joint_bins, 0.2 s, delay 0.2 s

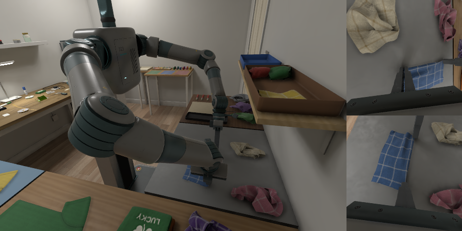R joints 76 48 -116 92 -79 39 -56, 568 -246 780, 0 41 -91, 100 0 0, 0. L joints 77 19 -117 86 -91 35 65, 587 -22 780, 0 -42 -91, 0 -91 42, 4. Torso joints 792. Camera 591 -769 1377, -27 85 -46, 96 28 -5

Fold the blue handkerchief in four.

122 141 132 143 124 111 115 30 133 125 125 131 127 132 129 20 129
